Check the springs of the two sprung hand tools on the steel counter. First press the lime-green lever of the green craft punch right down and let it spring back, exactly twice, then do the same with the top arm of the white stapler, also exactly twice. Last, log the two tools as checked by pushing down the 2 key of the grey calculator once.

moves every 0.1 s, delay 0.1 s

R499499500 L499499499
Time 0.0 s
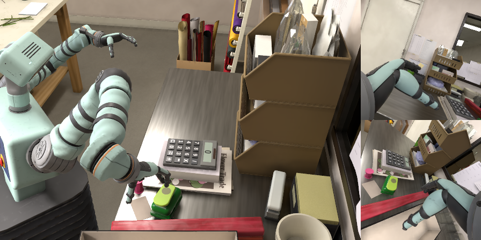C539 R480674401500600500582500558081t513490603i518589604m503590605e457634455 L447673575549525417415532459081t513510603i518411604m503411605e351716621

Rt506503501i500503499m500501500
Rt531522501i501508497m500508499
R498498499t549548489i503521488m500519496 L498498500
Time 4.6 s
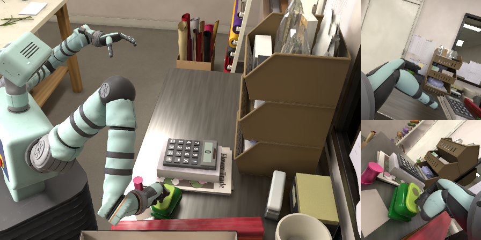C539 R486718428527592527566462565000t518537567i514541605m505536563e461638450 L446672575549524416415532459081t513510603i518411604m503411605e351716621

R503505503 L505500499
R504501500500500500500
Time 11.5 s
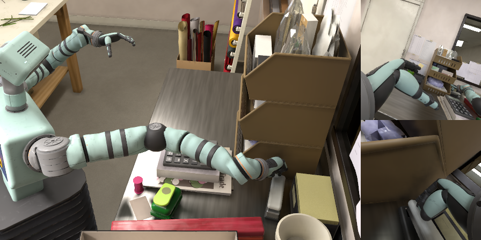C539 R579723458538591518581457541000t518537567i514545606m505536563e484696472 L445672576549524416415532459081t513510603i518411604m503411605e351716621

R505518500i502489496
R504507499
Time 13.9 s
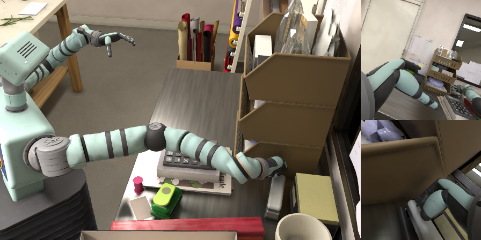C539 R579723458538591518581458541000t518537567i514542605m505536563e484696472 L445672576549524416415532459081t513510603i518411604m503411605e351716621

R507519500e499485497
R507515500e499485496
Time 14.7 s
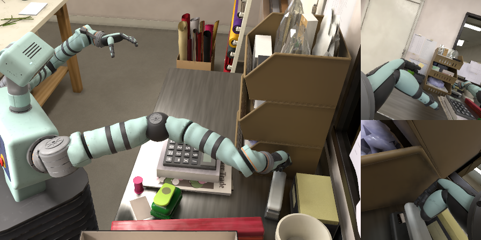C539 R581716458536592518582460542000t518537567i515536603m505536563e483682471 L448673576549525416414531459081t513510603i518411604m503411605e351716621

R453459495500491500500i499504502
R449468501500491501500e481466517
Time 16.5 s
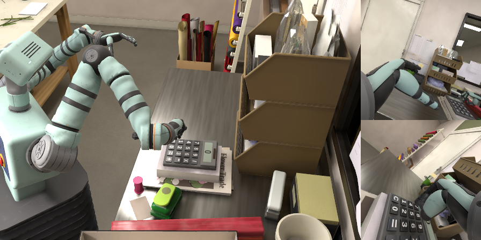C539 R500706485522592532551461577000t518537567i514540605m505536563e439640498 L447673576549524416414532459081t513510603i518411604m503411605e351716621

hold
hold
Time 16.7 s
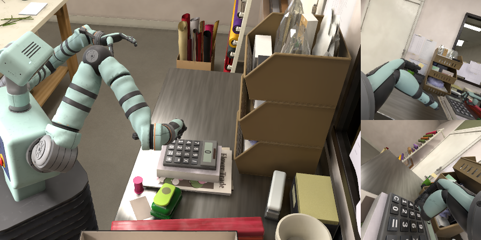C539 R500706485522592532551461577000t518537567i514540605m505536563e439640498 L447673576549525416414531459081t513510603i518411604m503411605e351716621

hold
R500499498
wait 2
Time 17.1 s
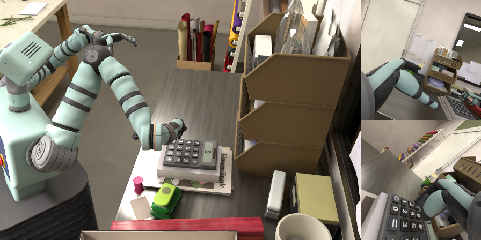C539 R500706485522592532551461577000t518537567i514540605m505536563e439640498 L447673576549525416414532459081t513510603i518411604m503411605e351716621

R500505498
R500511498
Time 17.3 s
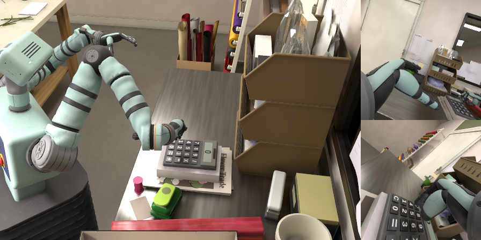C539 R500706485522592532551461577000t518537567i514540605m505536563e439640498 L447673576549525416414532459081t513510603i518411604m503411605e351716621

R500517498
R500521498500499501500
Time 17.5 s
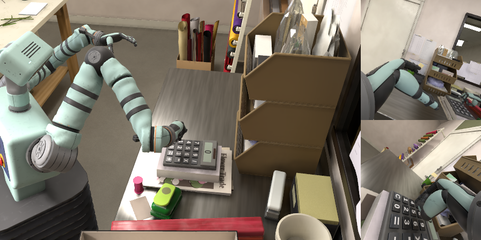C539 R500709485522592532551461577000t518537567i514540605m505536563e441641498 L447673576549525416414532459081t513510603i518411604m503411605e351716621

R500520498
R500515499
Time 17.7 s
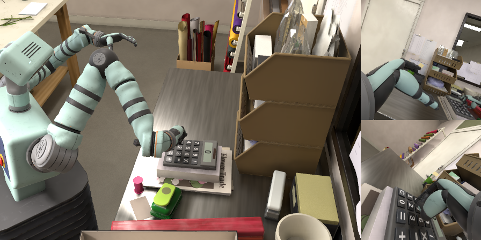C539 R500714485521592533550461577000t518537567i514540605m505536563e444643497 L447673576549525416414531459081t513510603i518411604m503411605e351716621

R499507499
R499504499500500500500
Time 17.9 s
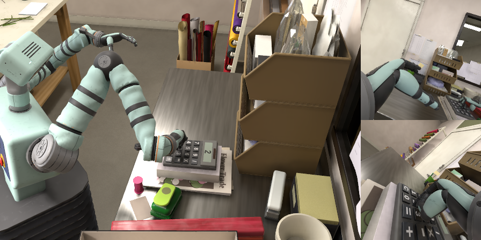C539 R500717485521592533550461577000t518537567i514540605m505536563e446645497 L447673576549525416414532459081t513510603i518411604m503411605e351716621

hold
hold
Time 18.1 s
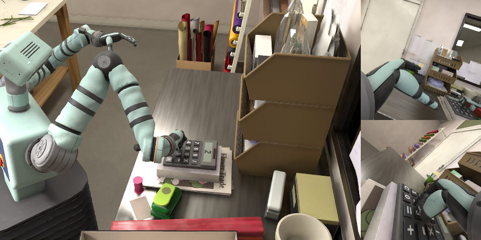C539 R500717484522592533550460577000t518537567i514542605m505536563e447645497 L446672575549524416415532459081t513510603i518411604m503411605e351716621

R500494501i500497499
R500484500
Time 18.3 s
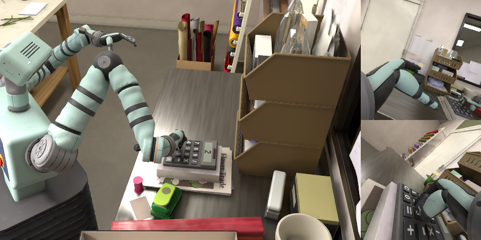C539 R500717484522592533550460577000t518537567i514542605m505536563e447645497 L446673576549524416414532459081t513510603i518411604m503411605e351716621

R500469496i500498499e484486496
R498458490i501500500e481480491
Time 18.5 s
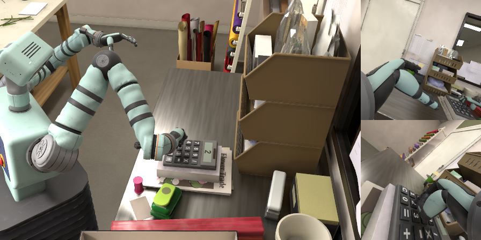C539 R501714485521592533550461577000t518537567i514540604m505536563e444644497 L447673576549525416414531459081t513510603i518411604m503411605e351716621

R496457481i500501500e484480486
R497460475e490480481
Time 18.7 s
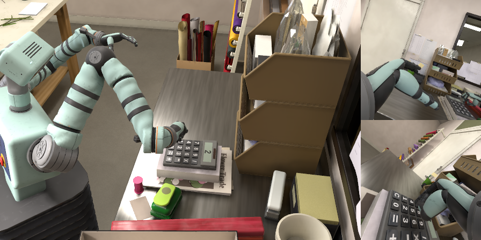C539 R500705483521592533550461577000t518537567i515539604m505536563e440639495 L447673576549524416414531459081t513510603i518411604m503411605e351716621

R499466470e497486481
R499471465e503489480
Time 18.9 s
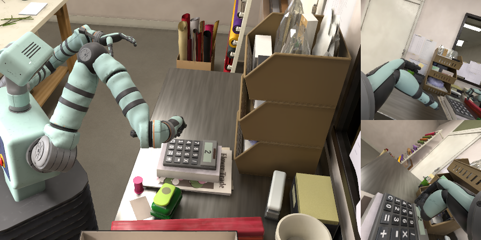C539 R499696478521592533550461577000t518537567i515540604m505536563e437634491 L446673576549524416415532459081t513510603i518411604m503411605e351716621

R498475462e507491479
R498478462e508492477
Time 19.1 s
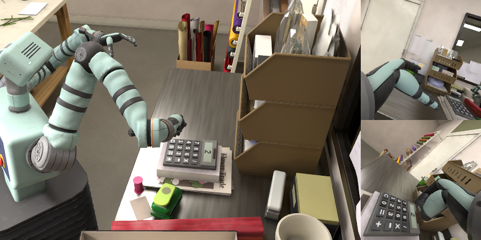C539 R499690470521592533550461577000t518537567i515540604m505536563e437631486 L447673576549524416414531459081t513510603i518411604m503411605e351716621

R497484468e506493479
R497489476e506496486
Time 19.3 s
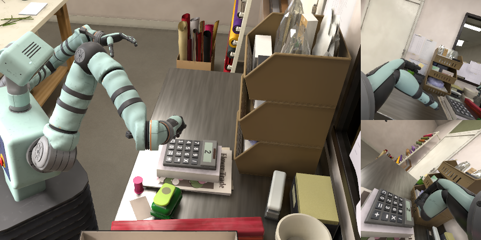C539 R499685462521592533550461577000t518537567i515540604m505536563e438629480 L447673576549524416414531459081t513510603i518411604m503411605e351716621

R499494487
hold
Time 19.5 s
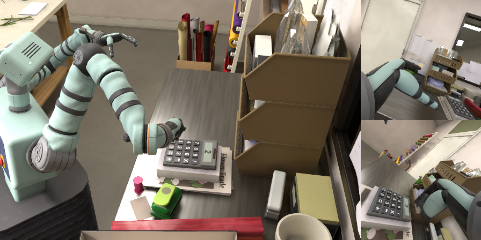C539 R498682456521592533550461577000t518537567i515540604m505536563e439628476 L447672575549525416414532459081t513510603i518411604m503411605e351716621

hold
hold
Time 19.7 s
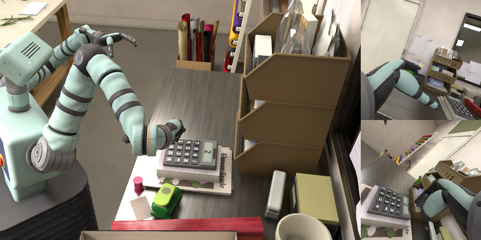C539 R498682455521592533550461577000t518537567i515540604m505536563e440628476 L447673575549525416414532459081t513510603i518411604m503411605e351716621

hold
R498498499
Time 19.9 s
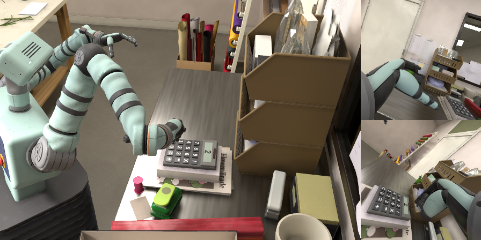C539 R498682456521592533550461577000t518537567i515540604m505536563e440628476 L447673576549525416414531459081t513510603i518411604m503411605e351716621

Rt499500502i499503501
Rt499498515i499515504m500501509
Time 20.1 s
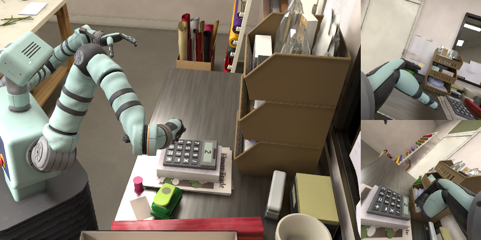C539 R498682456521592533550461577000t518537567i515540604m505536563e440628476 L447673576549525416414531459081t513510603i518411604m503411605e351716621

Rt497484532i500532503m499509526
Rt496464535i502537501m498533540
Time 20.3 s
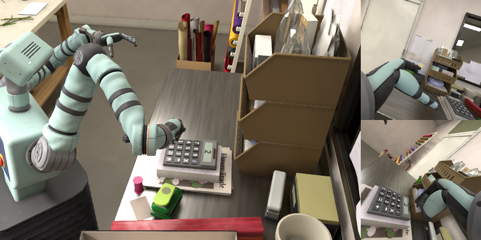C539 R498682456521592533550461577000t518537571i514544606m505536564e440628476 L447673576549525416414532459081t513510603i518411604m503411605e351716621

Rt496455523i503531498m498550533
Rt498466508i504524496m499540518
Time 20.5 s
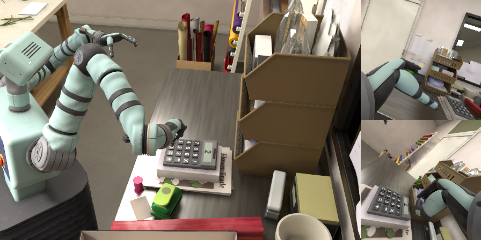C539 R498682456521592533550461577016t515526597i514565608m504543588e440628476 L447673576549525416414531459081t513510603i518411604m503411605e351716621

Rt499481498m500527503
Rm500511499
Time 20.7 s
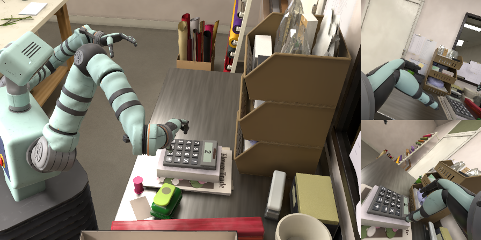C539 R498682456521592533550461577072t513496605i516583606m503578606e440628476 L447673576549525416414531459081t513510603i518411604m503411605e351716621

hold
Rm500503500
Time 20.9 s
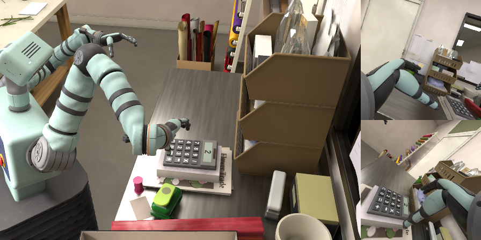C539 R498682456521592533550461577081t513491604i518588605m503587606e440628476 L447673576549525416414531459081t513510603i518411604m503411605e351716621

hold
hold
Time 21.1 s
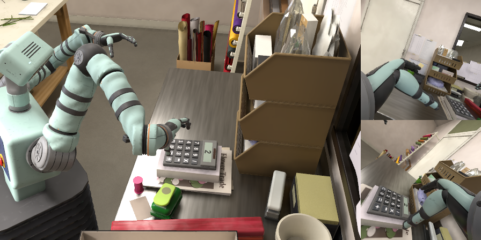C539 R498682456521592533550461577081t513490603i518588605m503589605e440628476 L447673576549525416414531459081t513510603i518411604m503411605e351716621

hold
hold
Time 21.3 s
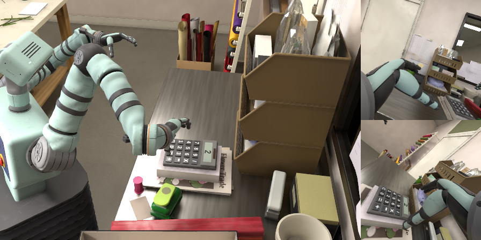C539 R498682456521592533550461577081t513490603i518588605m503590605e440628476 L447673576549525416414531459081t513510603i518411604m503411605e351716621

hold
hold
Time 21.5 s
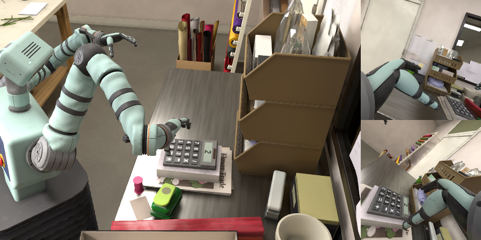C539 R498682456521592533550461577081t513490603i518588605m503590605e440628476 L447673576549525416414531459081t513510603i518411604m503411605e351716621

hold
hold
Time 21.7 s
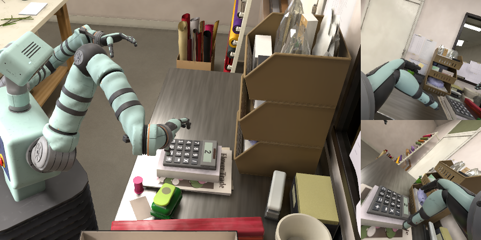C539 R498682456521592533550461577081t513490603i518588605m503590605e440628476 L447673576549525416414531459081t513510603i518411604m503411605e351716621

done
